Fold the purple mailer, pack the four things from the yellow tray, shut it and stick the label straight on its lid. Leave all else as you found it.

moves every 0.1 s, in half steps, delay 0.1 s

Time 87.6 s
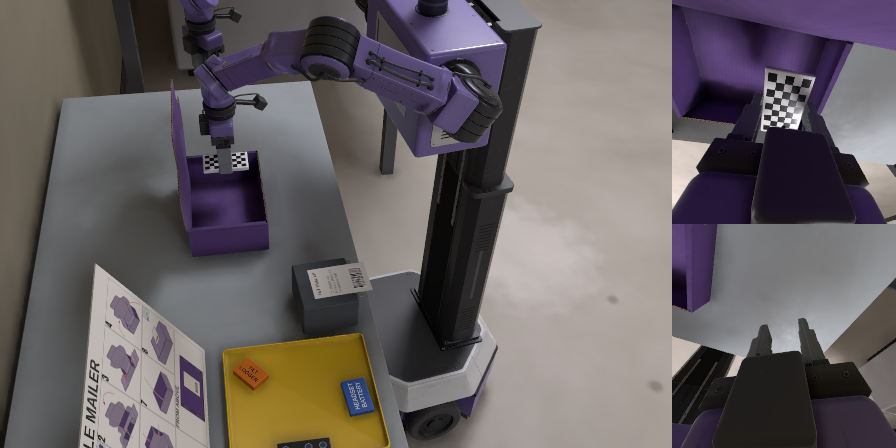C544 R430740635500600500429500571040e481666699 L445758577500600499486501599057e502659533

hold
hold
L494542499
L489586498
L490618497
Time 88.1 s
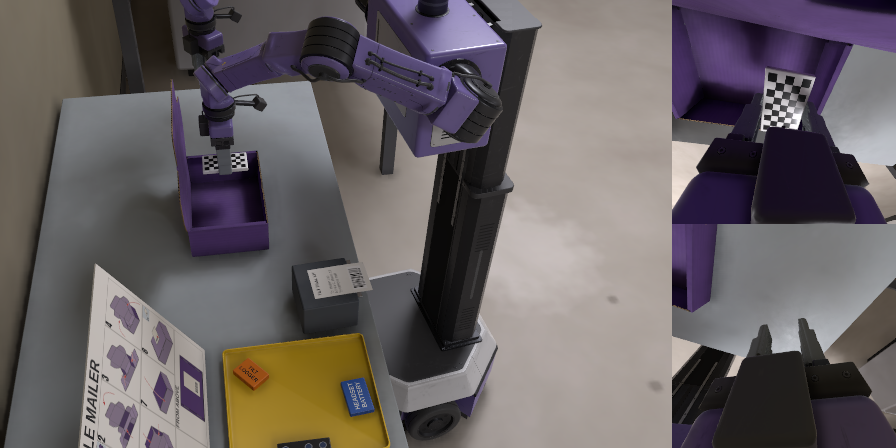C544 R430740635500600500429500571040e481666699 L444760577500600500486500599057e501660533

L492622499e472578513
L497600500
L500574500
L502544499501498502500
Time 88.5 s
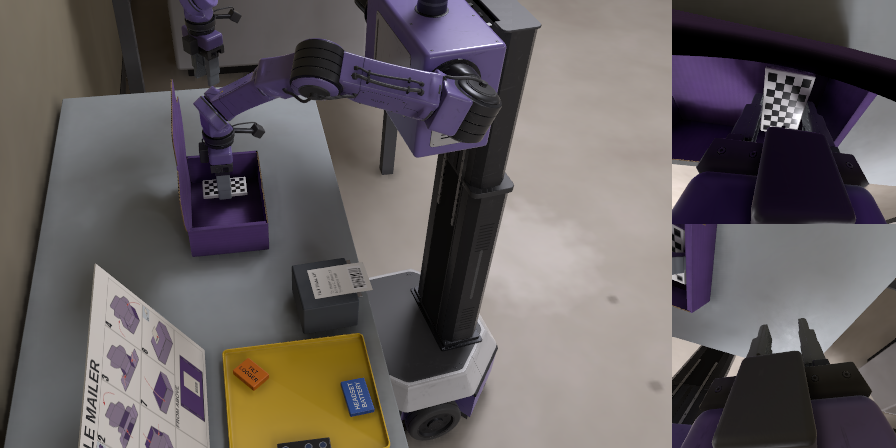C544 R430740635500600500429500571040e481666699 L443778577500600500486501599057e497672536

L503522500501498502514
L501508502500500500507
hold
L500502500
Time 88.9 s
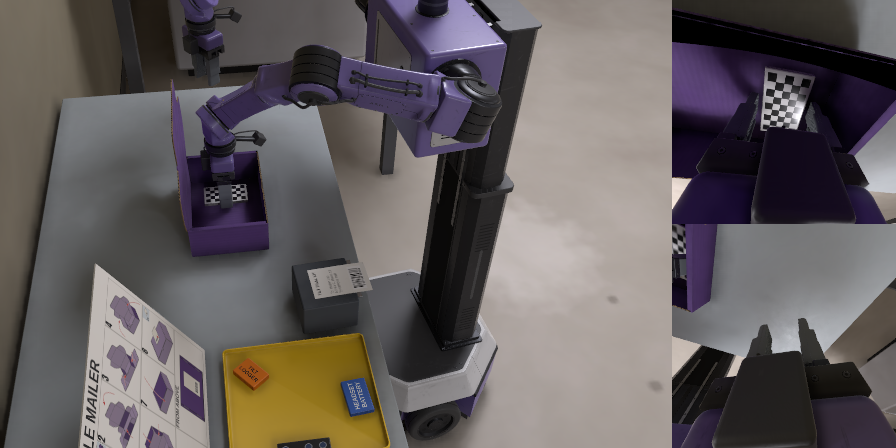C544 R430740635500600500429500571040e481666699 L443782577500600500485500599064e496675537

L502502499500500500500
hold
L502500499
hold
hold
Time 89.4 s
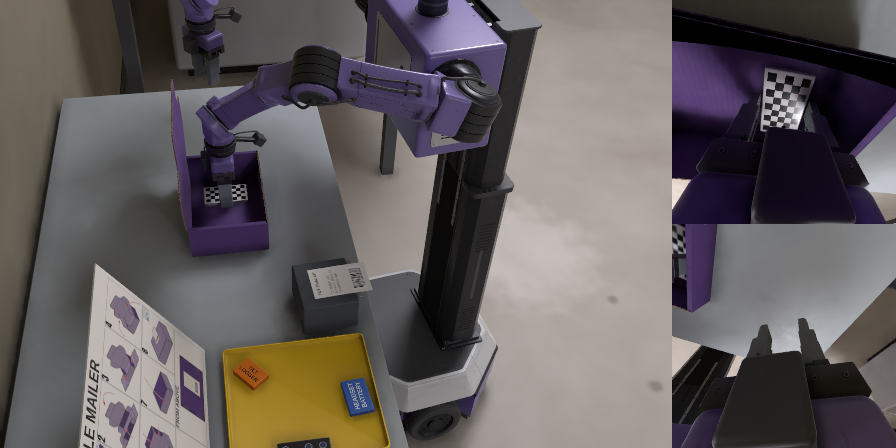C544 R430740635500600500429500571040e481666699 L443782577500600500485500599064e496675537

L500472500
L500440500
L500402500
L502380496500500500497
L508380471e532424459
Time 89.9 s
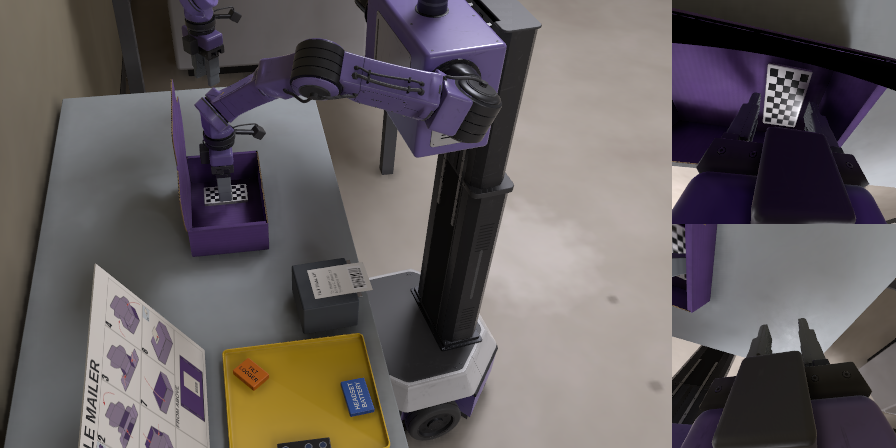C544 R430740635500600500429500571040e481666699 L443775577500600500485500599064e497670536

L518396441
L529430406
R500500497 L537462380502502499496
L541486364
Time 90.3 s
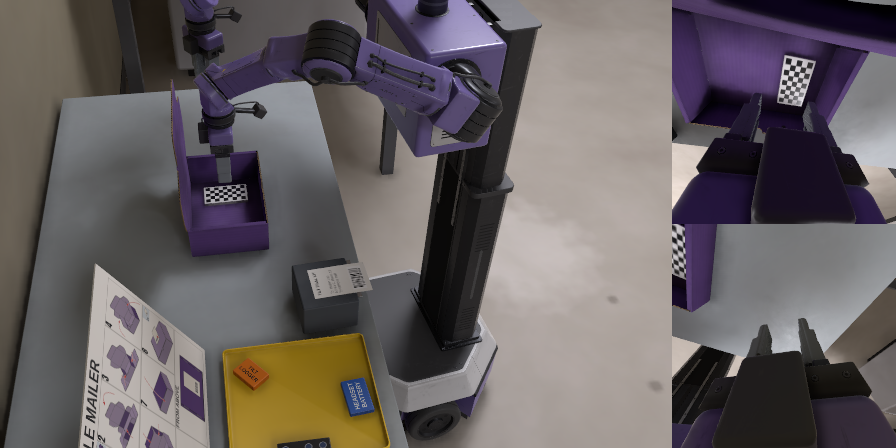C544 R430740636500600500429500571040e481666699 L445758570499600499485500599061e503658528

L543500358e546476398
L545506356e549484398
L547508355499502498496e553490400
L545508354e558494407
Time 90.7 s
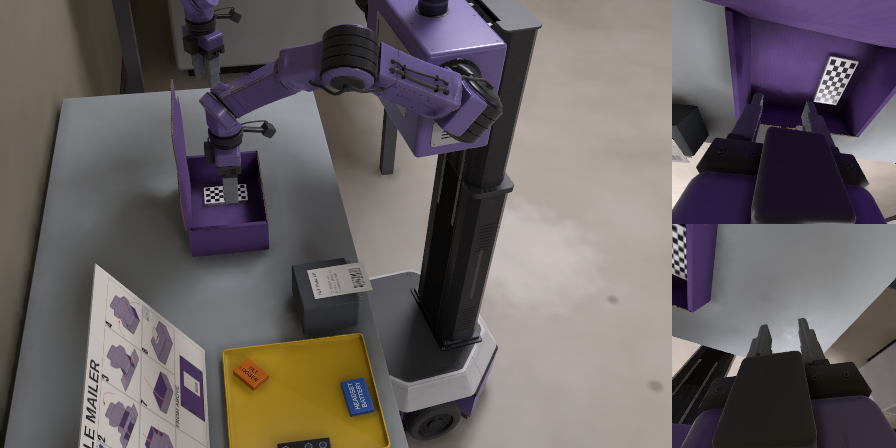C544 R430740635500600500429500571040e481666699 L451757549499600500486500599057e510653513

L545508354e560498410
L545508354499502498500e564502412
L547508355499502498495e567508415
L545508356
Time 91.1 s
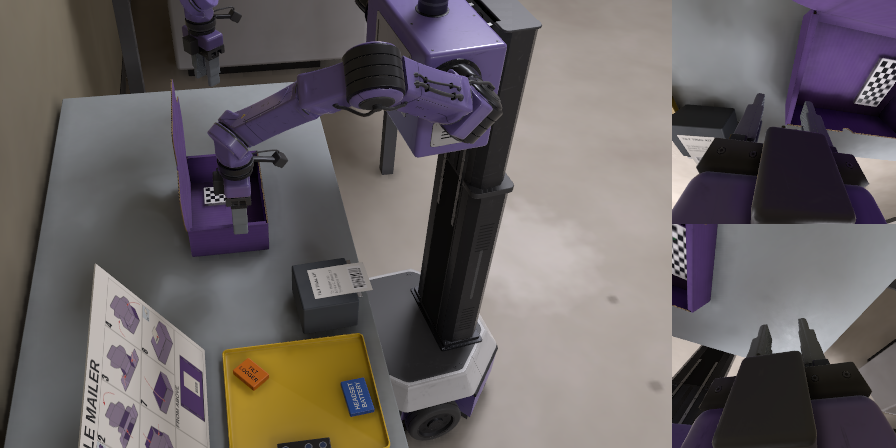C544 R430740635500600500429500571040e481666699 L458758526499600500487500599053e519652498

L545510356
L544510355
L544512355499502498496e572528433
L544512355
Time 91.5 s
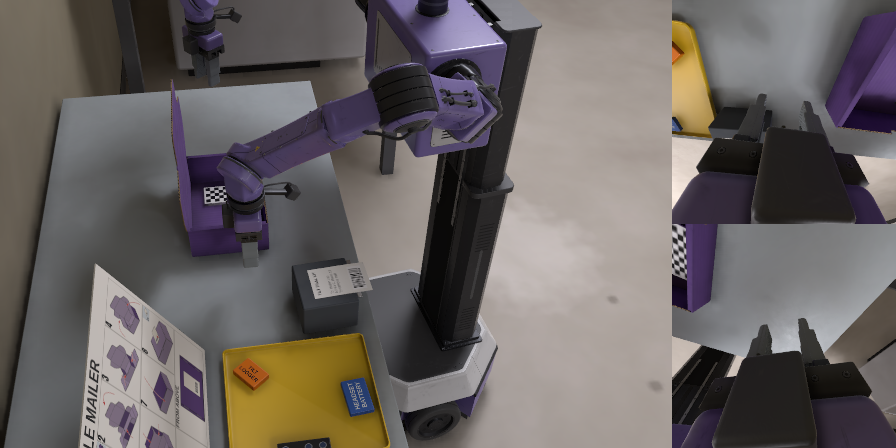C544 R430740635500600500429500571040e481666699 L464759503500600500488500599048e530654486

L544514355500502500500
L544514355
L544516355e561540454
L545514356499502498500e554542459
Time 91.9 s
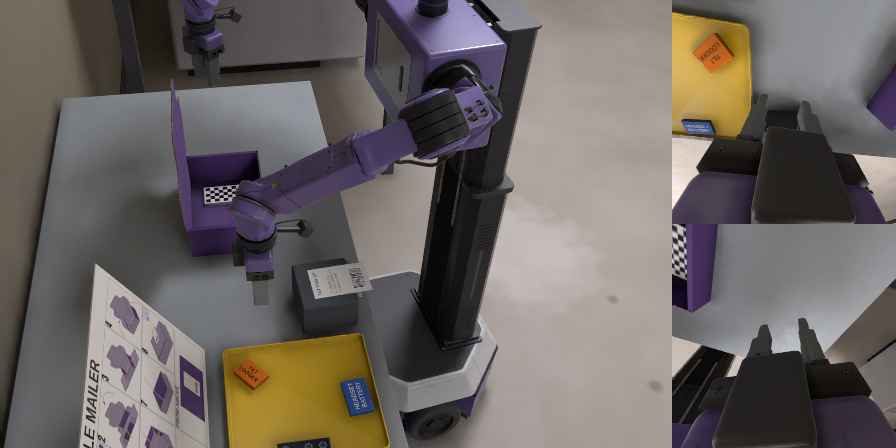C544 R430740635500600500429500571040e481666699 L471761481500600500489500599044e541659477

L545516356499502498497e551544464
L545516356e540544470
L544516355e534546475
L544516355
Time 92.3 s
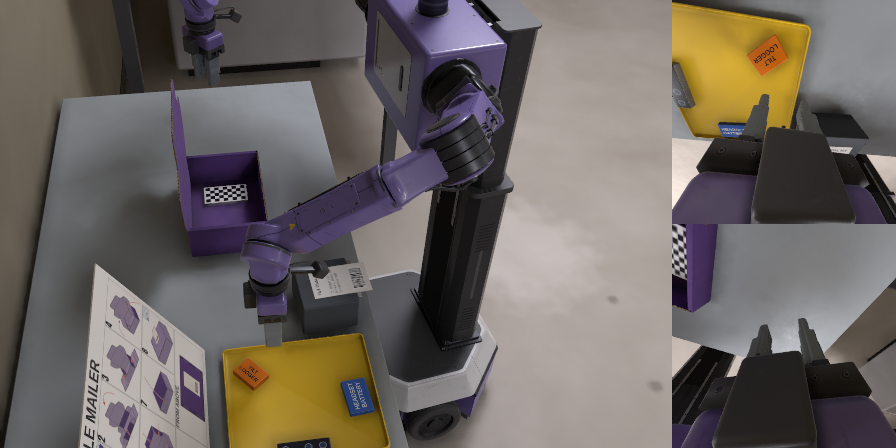C544 R430740635500600500429500571040e481666699 L478763458500600501490499599041e549666470

L544516355
L544516355498502501500
L542516356
L539514366
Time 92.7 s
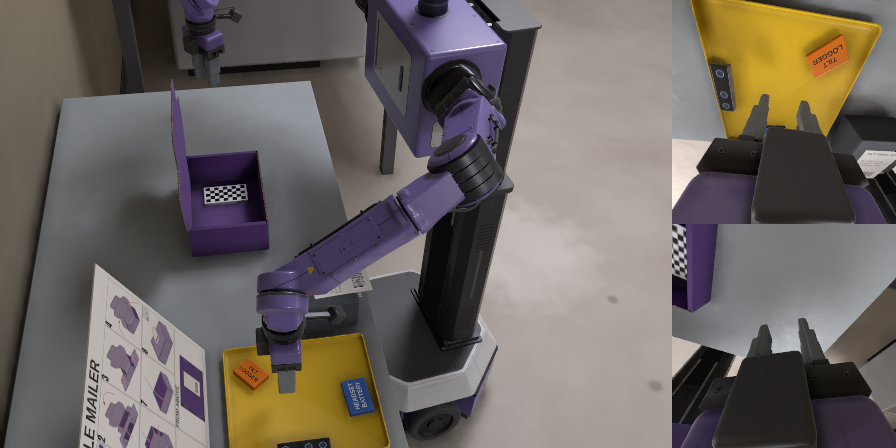C544 R430740635500600500429500571040e481666699 L484766435500600501490499600041e552673468

L535512379
L526510408497502500500
L518506437
L508504464
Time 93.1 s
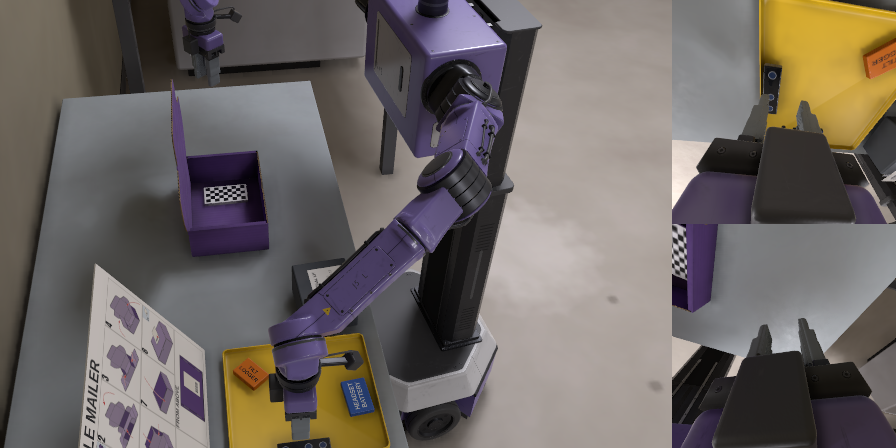C544 R430740635500600500429500571040e481666699 L490768416500600501491499600041e548680467

hold
hold
hold
hold
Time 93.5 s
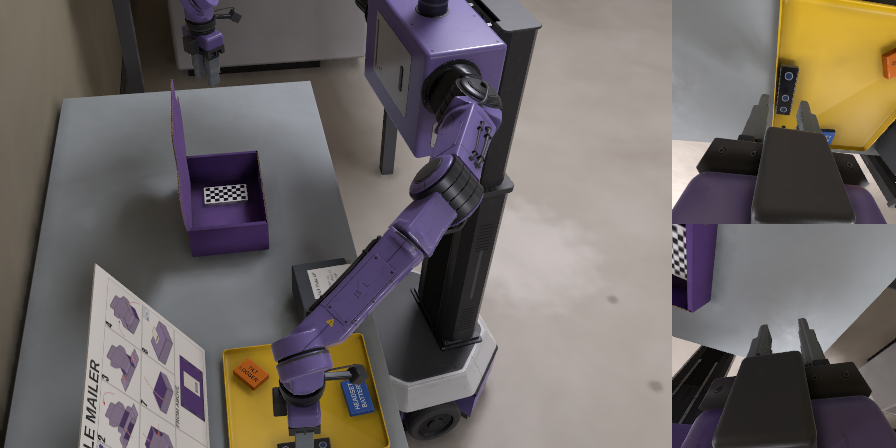C544 R430740635500600500429500571040e481666699 L491768411500600500492500600041e546683467

L501526502500494500500
L501550504500490500500
L502564506500488500500
L501558504
L501540502
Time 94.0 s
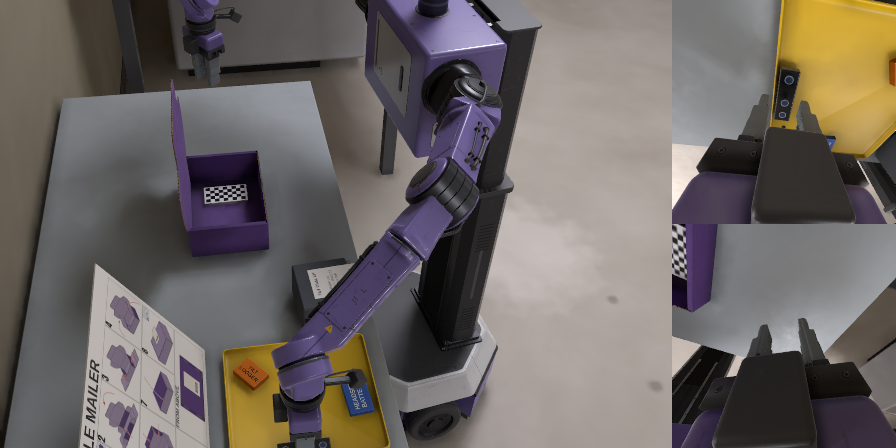C544 R430740635500600500429500571040e481666699 L492774412500600500488500599041e544685467

hold
hold
hold
hold
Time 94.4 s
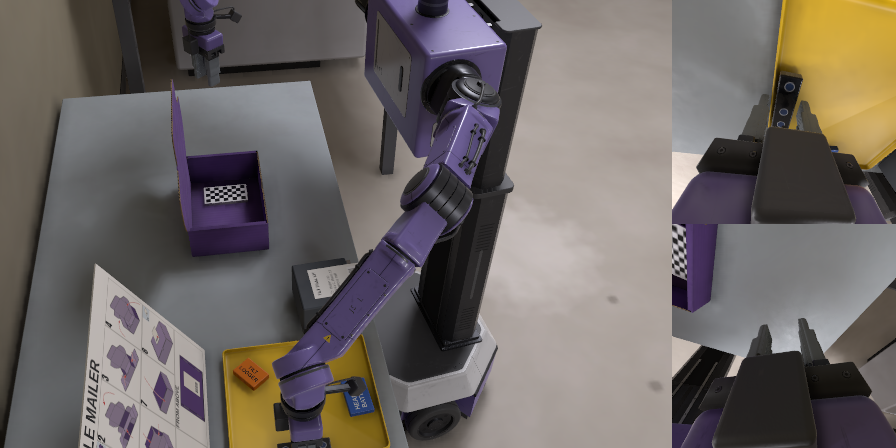C544 R430740635500600500429500571040e481666699 L492779412500600500486500599041e543687468

L500500500500500500479
hold
hold
hold
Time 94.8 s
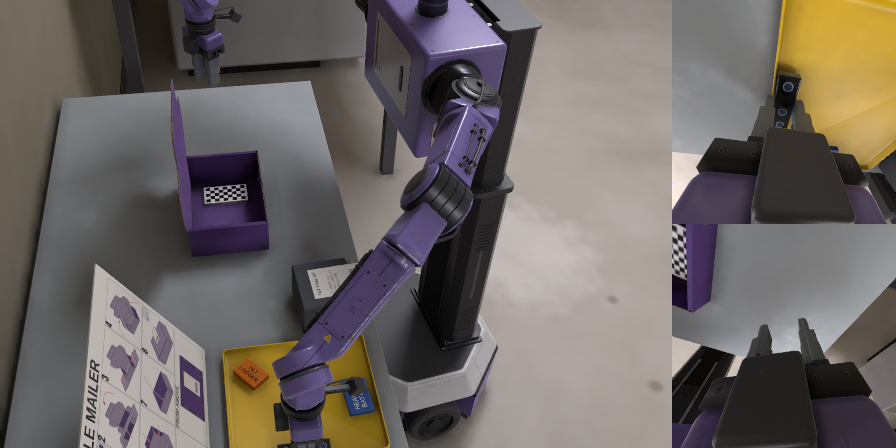C544 R430740635500600500429500571040e481666699 L492779412500600500486500599027e543687467

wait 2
L500470500
L498442504e526470495
L490416527
L483408558
L475424591
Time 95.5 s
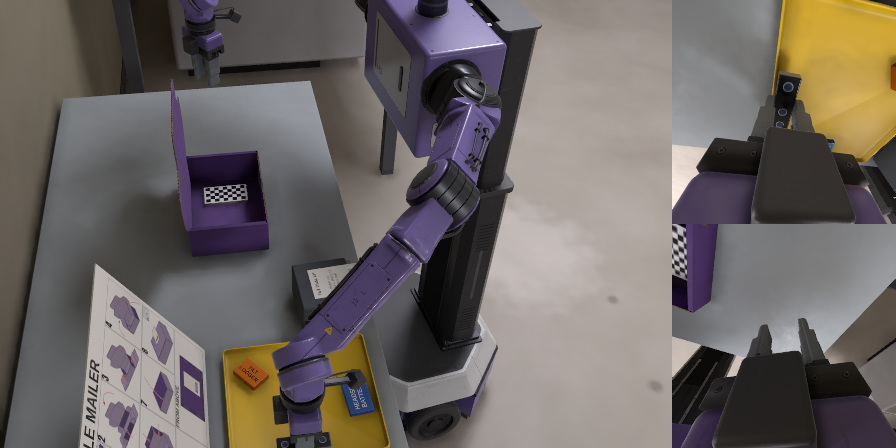C544 R430740635500600500429500571040e481666699 L491773413500600500486500599027e546684467

L467448617
L462472633e525452506
L458488641e510458510
L457492642e497462512
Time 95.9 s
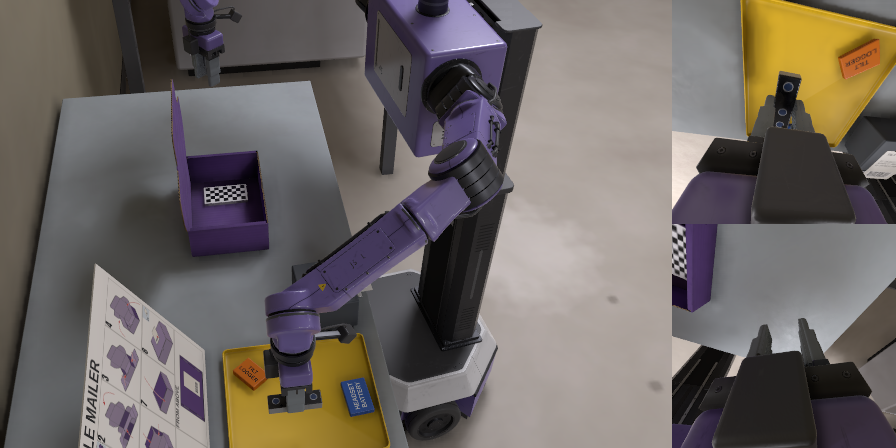C544 R430740635500600500429500571040e481666699 L487763428500600499486501599027e553674467

L458494644e485460516
L459490643e477460520
L461488644e468458524
L458486644e460460527
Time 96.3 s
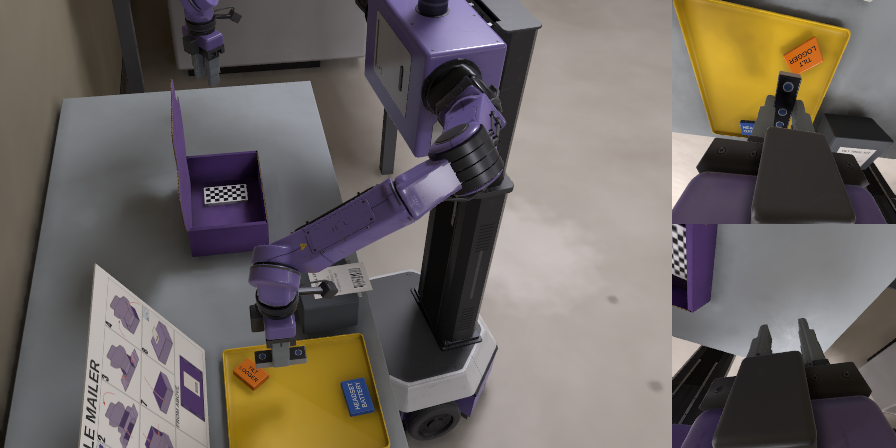C544 R430740635500600500429500571040e481666699 L480762450500600499486501599027e552667469

L458486644
L459484643
L459484643
L459482643e440464547
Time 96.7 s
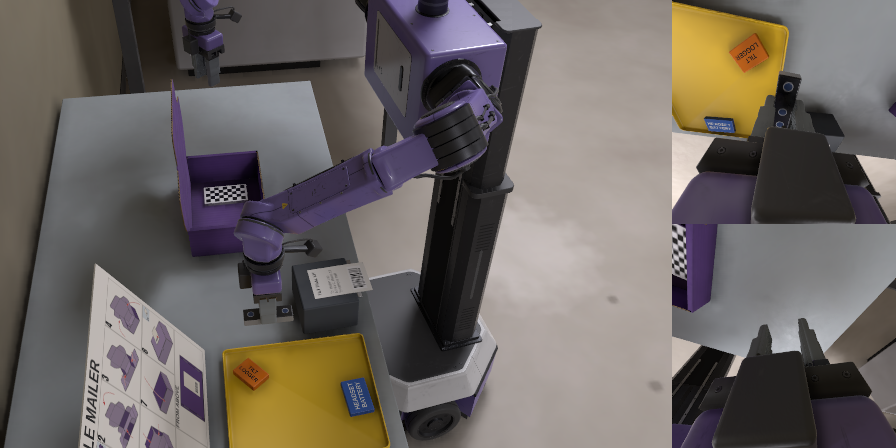C544 R430740635500600500429500571040e481666699 L473759472500600499486501599027e545661474

L459484643e437468550
L459486643e435472554
L458488641e433474560
L457488642e432478566
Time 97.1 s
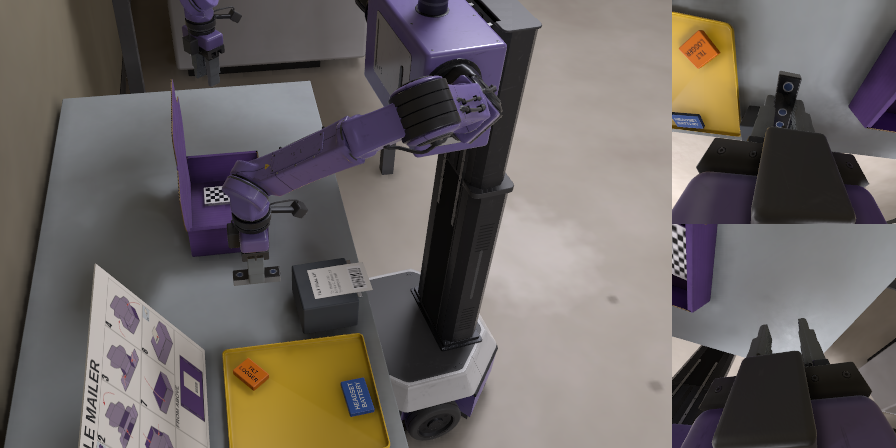C544 R430740635500600500429500571040e481666699 L467757494500600499486501599027e535655482

L457490642e433484570
L457490642e432488573
L458492644e433492578
L459496643e434498582
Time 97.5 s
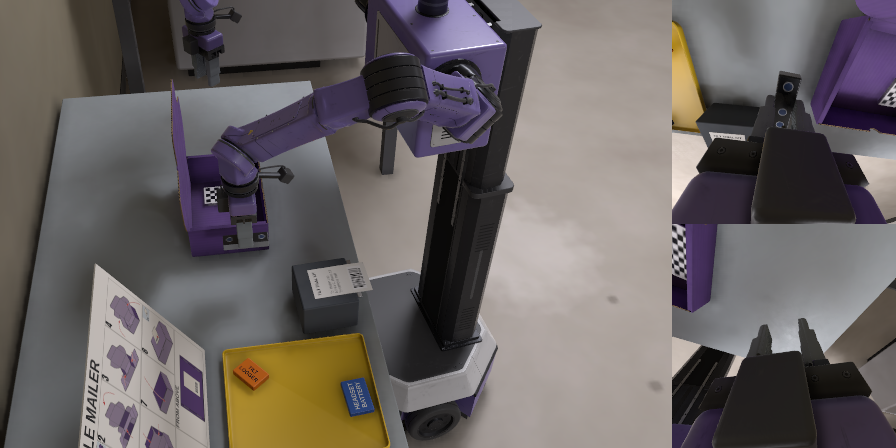C544 R430740635500600500429500571040e481666699 L460755516500600499486501599027e524652493

L459498643e436504585
L457498642e440510587
L457498640501498502500e444514589
L461500632e449518586
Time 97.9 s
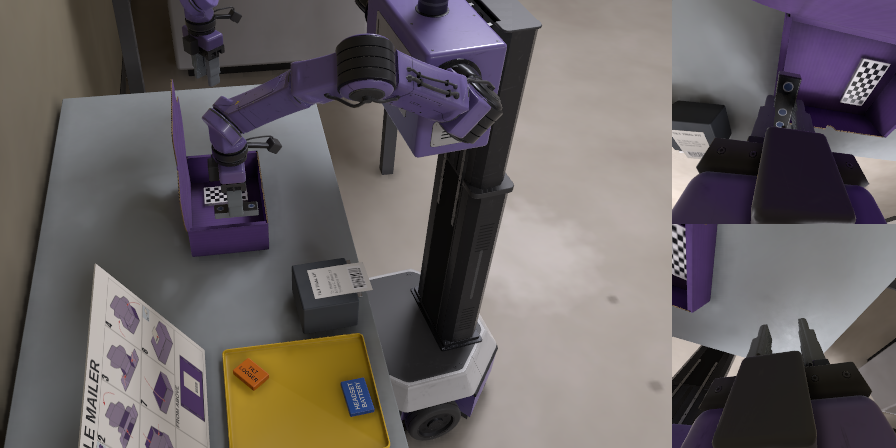C544 R430740635500600500429500571040e481666699 L453755539501600499486501599027e514652506

L466500618
L474500592
L481500564
L488500537
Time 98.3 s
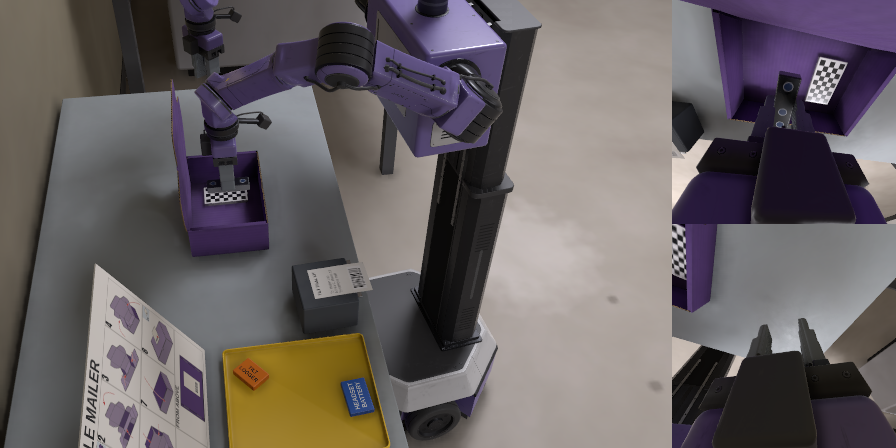C544 R430740635500600500429500571040e481666699 L448755558500600499485501599027e507654519

hold
hold
hold
hold
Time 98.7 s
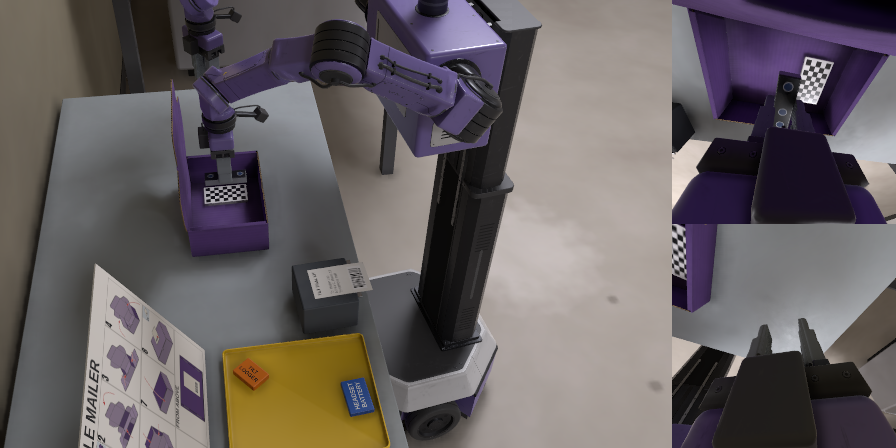C544 R430740635500600500429500571040e481666699 L446755562500600500485500599027e505655523

L480528497
L462558496
L456584495
L462594496
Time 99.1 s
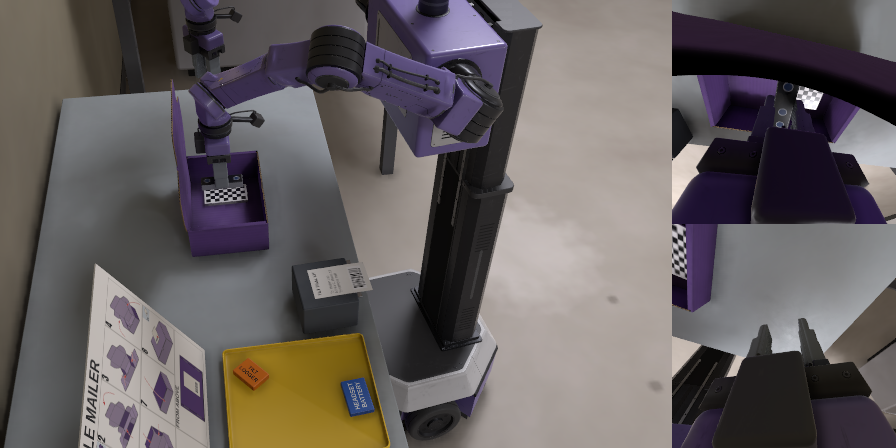C544 R430740635500600500429500571040e481666699 L443760562500600500485500599027e503658523

L476592498e470570513
L489586498
L497570500
L500552500
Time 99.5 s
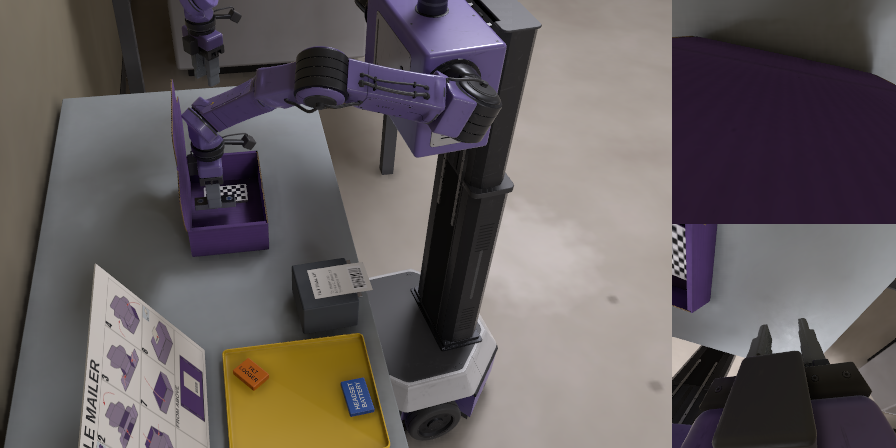C544 R430740635500600500429500571040e481666699 L439774562500600500485500599027e498670526

L500532500
L500516500500502500514
L500506500500502500507
hold
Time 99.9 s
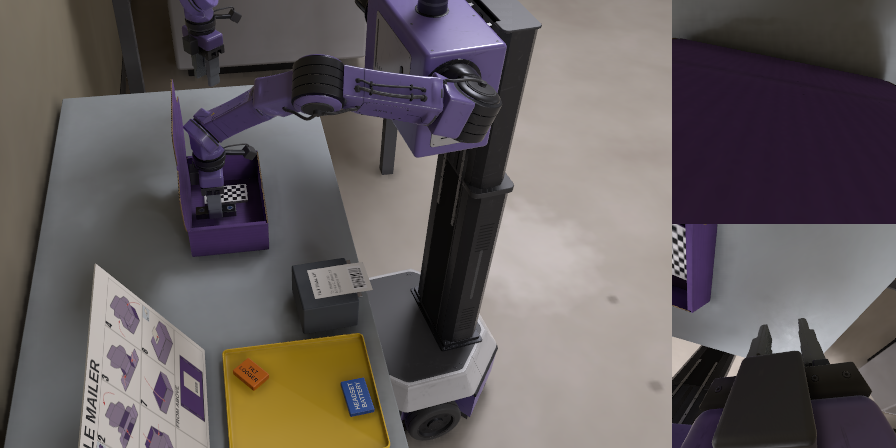C544 R430740635500600500429500571040e481666699 L439779562500600500485500599037e497674527

L500500500500500500500
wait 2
L500472500
L500442500
L500406500
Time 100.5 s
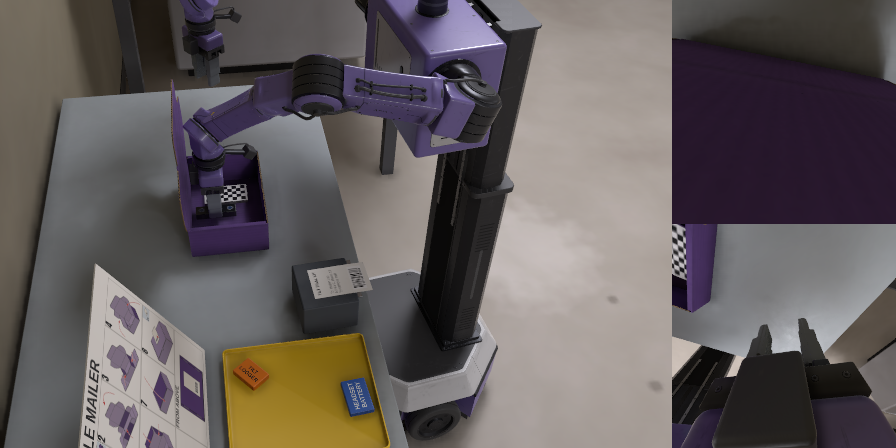C544 R430740635500600500429500571040e481666699 L439778562500600500485500599034e497674527

L505384496500500500504e529432478
L515382476
L531396452500498500510
L550430420
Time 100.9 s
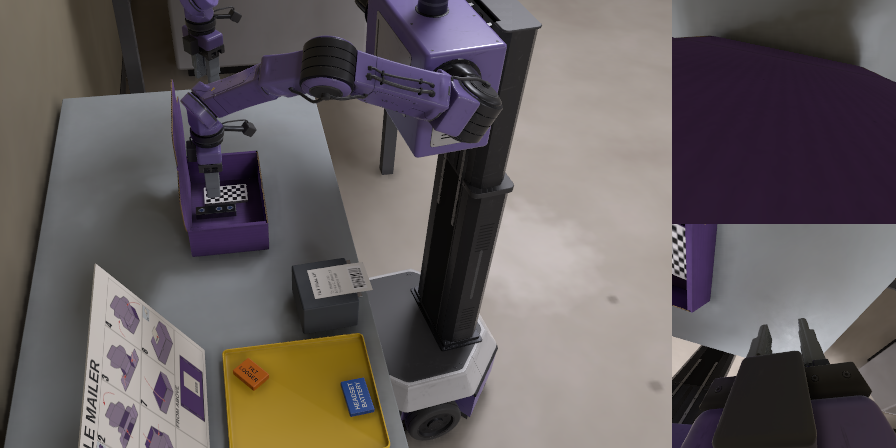C544 R430740635500600500429500571040e481666699 L440761560499600500485500599044e501664524

L565462396500498497506
L574488382500498497500e562458409
L578502377500498497506e565470406
L578506374e569476408
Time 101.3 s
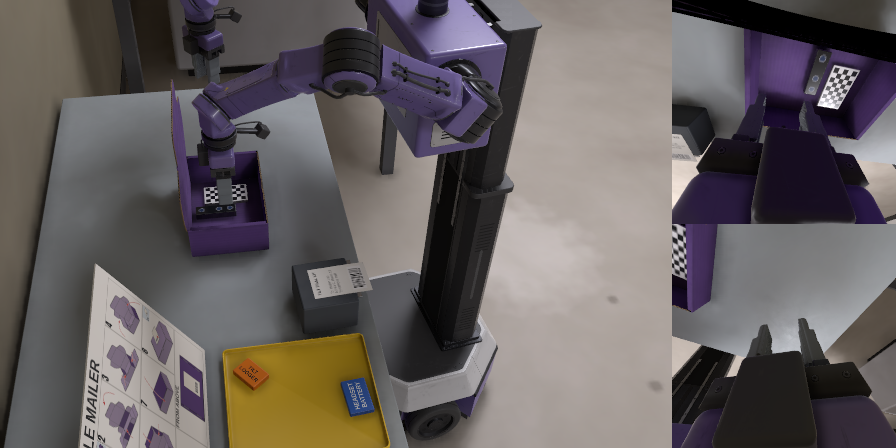C544 R430740635500600500429500571040e481666699 L449754545500600500484500599056e510653513

L578508374499498498506e574480412
L580506373e579484416
L581506375500498500506e583490418
L581504375e590494420
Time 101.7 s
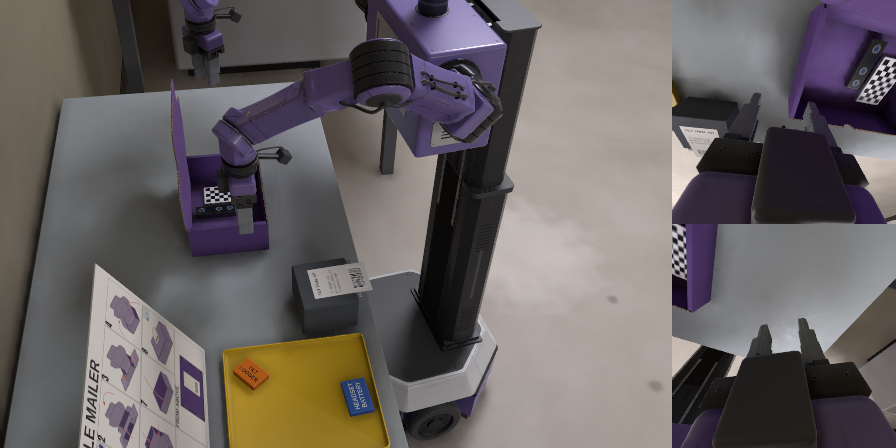C544 R430740635500600500429500571040e481666699 L461755525500600500483500599068e521650499

L581504375500498497506e594500425
L580502373499498498500e597506430
L580502373499496498505e601512435
L580504373e604518439
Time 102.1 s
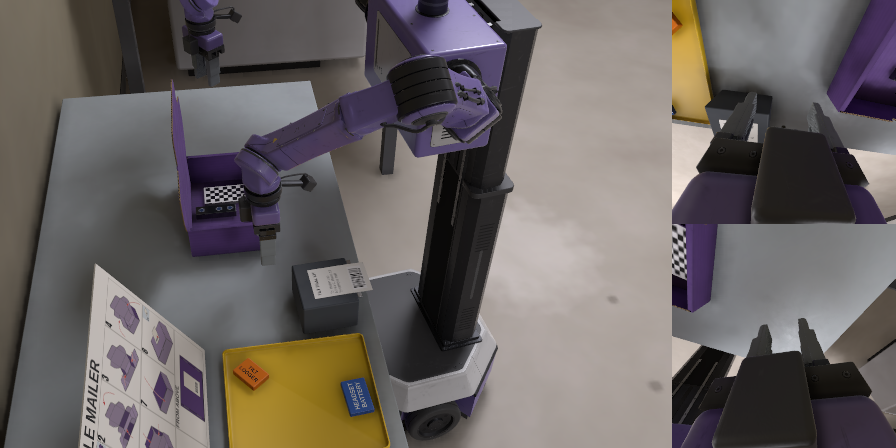C544 R430740635500600500429500571040e481666699 L473755505499600500482500598079e535649486

L581506375499498498505e605524444
L581508375499498498500
L581512375
L582518376500498497500e596536465
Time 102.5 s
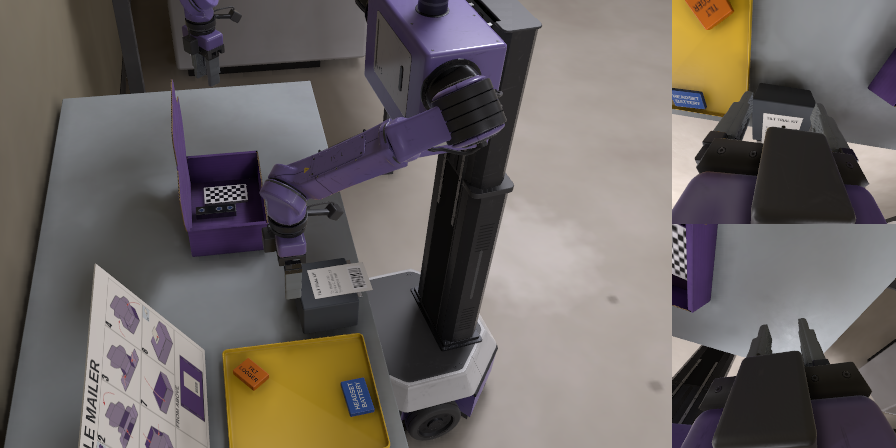C544 R430740635500600500429500571040e481666699 L485756485499600500481500598084e552653477

L582522376500498497500e591538472
L582528379e574528482
L582532379499498498500e548504497
L583538381e520488507
